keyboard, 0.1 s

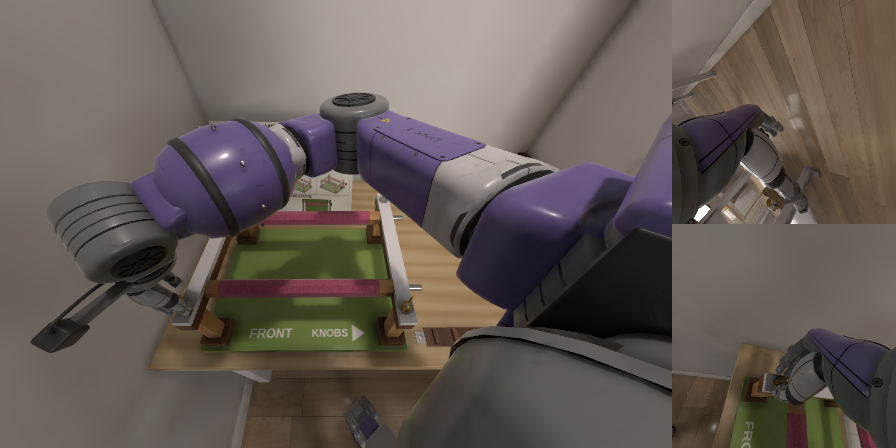R -261 369 135, 18 98 -7, -91 19 36, 18, tips 15 30 125, 24 63 125, 7 64 126, -10 40 66. L -11 841 -447, 92 40 -7, 33 -64 69, 96, tips 15 12 123, 21 -106 124, 4 -106 125, -13 -107 122. Base. Head -40 50. Camera 1324, 0 76 65, 100 0 0

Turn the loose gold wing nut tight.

R> a1 w1 e12 x2
